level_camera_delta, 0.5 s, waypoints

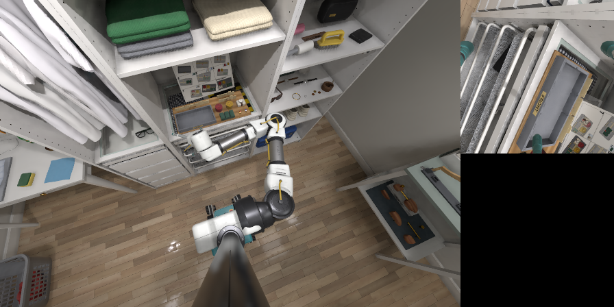R -250 829 444, -42 80 44, -19 -55 81, 175, tips 0 -96 200, 83 49 200, -83 48 200. Base. Camera 1027, 0 92 39, 100 0 0

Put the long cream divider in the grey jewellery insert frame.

R533480521506504487500i500500500 B500500500
